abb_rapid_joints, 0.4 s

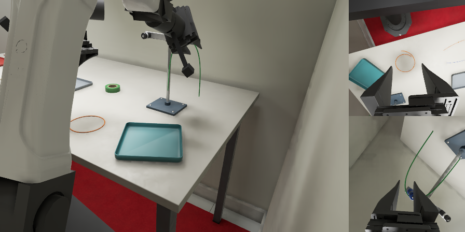R joints 23 27 91 -8 105 -28, 629 -126 235, 94 12 -33, -29 80 -52, 35. L joints 33 24 82 77 90 31, 322 104 170, -5 3 -100, 2 100 3, 75. Camera 33 -506 373, 72 53 -46, 61 -79 5
T_ROB_R: MoveAbsJ [23.1,27.4,91.0,-8.4,104.8,-28.5], vmax, fine, tool0;
T_ROB_R: g_MoveTo 35.0;
T_ROB_L: MoveAbsJ [32.6,23.7,82.4,77.3,89.7,31.4], vmax, fine, tool0;
T_ROB_L: g_MoveTo 75.0;

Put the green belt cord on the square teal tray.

T_ROB_R: MoveAbsJ [22.9,29.1,88.7,-7.5,104.6,-28.5], vmax, fine, tool0;
